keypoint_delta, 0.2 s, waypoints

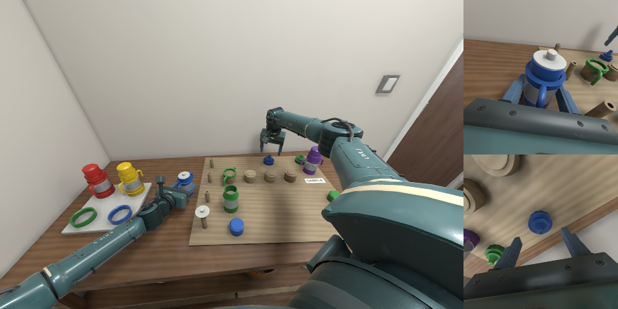R 200 433 674, 7 98 18, -93 0 37, 78. L -192 469 467, 23 30 92, 97 1 -25, 57. Base. Head -35 34. Camera 1335, 0 56 83, 100 0 0

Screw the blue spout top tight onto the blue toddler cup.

R500530500 L501500500490501502508500497 B500500500 E505501
